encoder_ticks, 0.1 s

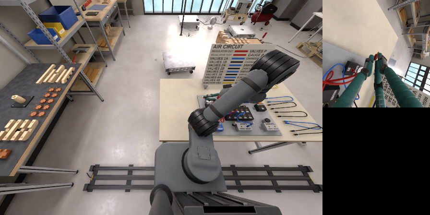R joints 7 56 34 121 39 62 -113, 513 -174 201, 52 44 -74, 6 84 54, 15. Torso joints 853. Base. Head 0 57. Camera 10 169 841, 54 0 -84, 0 -100 0
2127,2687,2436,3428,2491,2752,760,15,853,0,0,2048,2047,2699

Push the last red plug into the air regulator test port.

2115,2682,2365,3440,2448,2720,817,0,853,0,0,2048,2046,2699
